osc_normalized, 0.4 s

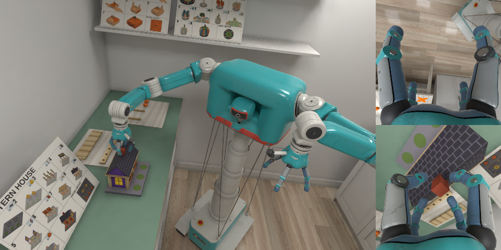R 576 -327 188, 1 1 -100, 59 -81 0, 50, tips 0 -32 123, 32 0 123, 0 32 123, -38 0 123. L 385 327 364, 0 0 -100, 0 -100 0, 126, tips 0 73 123, 73 0 123, 0 -73 123, -73 0 123. Base. Camera 1056 384 934, -66 -48 -58, -64 76 10

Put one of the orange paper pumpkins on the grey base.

[-0.168, -0.142, 0.120, 0.016, -0.019, -0.321, 0.21, 0.000, 0.000, 0.000, 0.000, 0.000, 0.000, 0.000, 0.000, 0.000, 0.038, 0.000, 0.003, 0.000, 0.000, 0.000, 0.000, 0.000, 0.000, -1.00, 0.000, 0.000, 0.000, 0.000, 0.000, 0.000, 0.000, 0.000, 0.000, 0.000, 0.000, 0.000, 0.000, 0.000, 0.000]
